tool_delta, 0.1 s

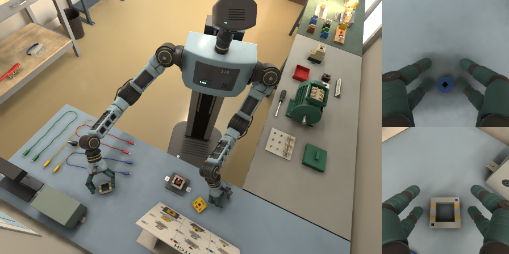R -303 1062 303, 24 71 -67, -94 0 -33, 72, tips 19 -44 131, 19 44 131, -19 44 131, -19 -44 131. L 263 1094 264, 41 85 -34, -65 0 -76, 39, tips 19 28 131, 19 -27 131, -19 -27 131, -19 27 131. Base. Camera 1119, 9 85 52, 99 -10 0

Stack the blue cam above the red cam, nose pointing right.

R500500500t500500500i500500500m500500500r500500500 L499500502500500500492t500494500i500506500m500505500r500495500
